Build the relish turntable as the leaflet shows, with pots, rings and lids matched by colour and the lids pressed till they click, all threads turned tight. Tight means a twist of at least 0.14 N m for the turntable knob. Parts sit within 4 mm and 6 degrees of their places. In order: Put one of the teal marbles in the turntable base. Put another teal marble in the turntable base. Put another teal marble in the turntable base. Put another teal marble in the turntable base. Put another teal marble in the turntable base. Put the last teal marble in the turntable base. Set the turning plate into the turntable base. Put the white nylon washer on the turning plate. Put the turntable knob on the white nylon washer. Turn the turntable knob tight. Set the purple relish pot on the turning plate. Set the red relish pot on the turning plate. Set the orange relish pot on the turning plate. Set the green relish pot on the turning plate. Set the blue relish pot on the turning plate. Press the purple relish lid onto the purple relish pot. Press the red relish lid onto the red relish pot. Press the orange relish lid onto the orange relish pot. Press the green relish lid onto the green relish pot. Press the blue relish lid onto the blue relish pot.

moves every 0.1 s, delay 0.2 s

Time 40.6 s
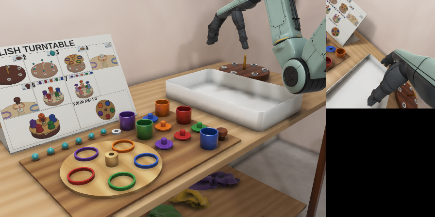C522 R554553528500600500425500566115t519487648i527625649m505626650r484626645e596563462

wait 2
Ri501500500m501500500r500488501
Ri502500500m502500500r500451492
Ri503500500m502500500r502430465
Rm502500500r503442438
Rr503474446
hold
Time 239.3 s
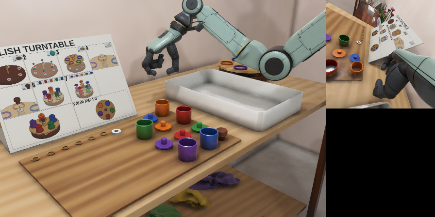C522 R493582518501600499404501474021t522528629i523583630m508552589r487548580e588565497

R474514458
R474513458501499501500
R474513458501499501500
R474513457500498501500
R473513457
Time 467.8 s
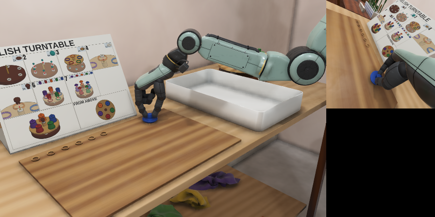C522 R486602488500600500401500512002t520541648i521572650m508552586r487548577e600560476

R500491500m500500496r500501497
R500487500m500500496
R500486500
R500489500t501505499r500501498
R500493500
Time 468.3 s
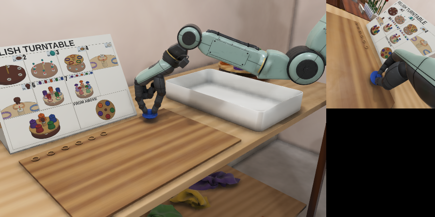C522 R486597488500600500401500512002t519541648i522572650m508553581r487549573e599560476

hold
hold
hold
R504498505
R509495512500502500500
R516492522500505500500
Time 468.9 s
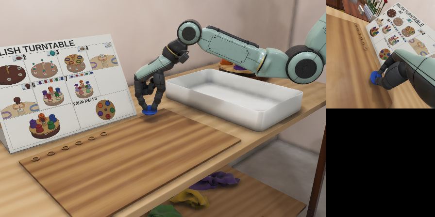C522 R486595489500600500401500512002t520541649i522572650m508553580r487550571e599560477

R522488531500507500500
R526485538500508500500
R528485540500508499500
R529485541500509499500
R529485541500509499500
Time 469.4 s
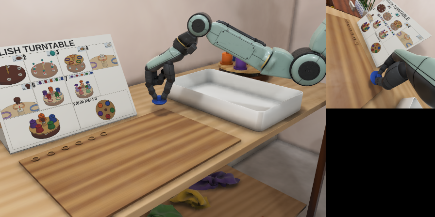C522 R496590502499600500402499521002t520541649i522572650m508553580r487550571e605562480

R529484541500509499500
R529484542501509499500
R529485542501509499500
R529485542500509499500
R529485541500509499500
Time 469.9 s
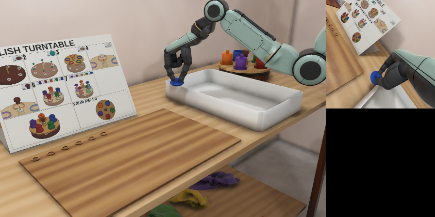C522 R513580527499600500408499539002t520541649i522572650m508553580r487550571e611564488

R529484541500509499500
R529484542500509499500
R529485542501508499500
R529487542501508499500
R529488542500509500500
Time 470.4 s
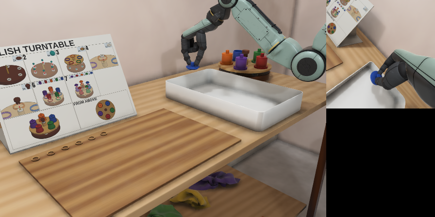C522 R529572551500600499416500554002t520541649i522572650m508553580r487550571e614563496

R529490542500510500500
R530493543501510499500
R530496543501509499500
R530498543500509500500
R530499543500509500500
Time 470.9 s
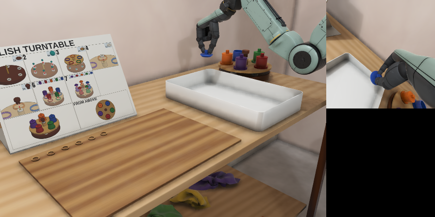C522 R546566574500600500427500568002t520541649i522572650m508553580r487550571e617560507

R530500543501509499500
R530499543501509499500
R531499542501510500500
R530500542501510500500
R530501543501509500500
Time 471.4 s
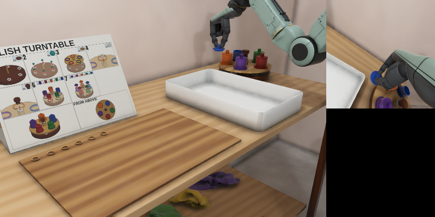C522 R562566599500600499440501580002t520541649i522572650m508553580r487550571e622556518

R530502543501509500500
R530504542501509500500
R530505542501509500500
R529507542501509500500t502505499
R527509539501509500500
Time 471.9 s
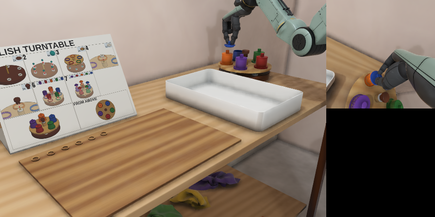C522 R579568623500600499455501589002t520541649i522572650m508553580r487550571e626549529

R524510534501508499500
R517507524501506499500
R509504514501503500500
R504502506
hold
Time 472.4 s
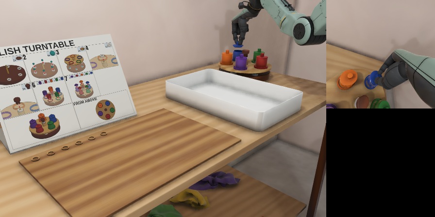C522 R592572641500600499467501595002t521541649i522572650m508553580r487550571e629543537

R499500500501501500500
hold
hold
hold
Rt500509497i501491497
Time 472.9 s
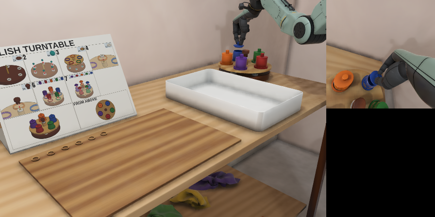C522 R592572642500600500469500595002t521541649i522572650m508553580r487550571e630544537

R500500500t501513496i502487496m500501498r500501499
Rm500501497r500501498
hold
Rm500500498r499501498
hold
hold
